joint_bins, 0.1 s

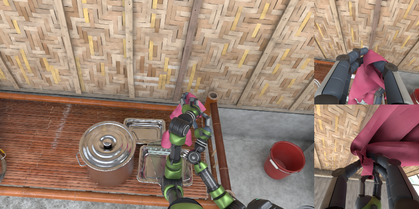R joints -40 26 85 -122 -61 -18, 693 107 579, 91 21 35, 0 85 -52, 0, tips 0 -7 142, 12 8 144, -12 8 145. L joints 2 37 122 37 -83 86, 719 183 678, 97 8 -22, 9 -100 0, 0, tips 0 5 146, 12 -5 147, -12 -3 148. Torso joints 438. Camera -176 384 1783, 60 -3 -80, 4 -100 7

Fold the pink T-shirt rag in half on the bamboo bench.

128 128 128 128 128 128 0 128 128 128 128 128 128 128 128 128 128 128 128 128 128 128 0 128 128 128 128 128 128 128 128 128 128
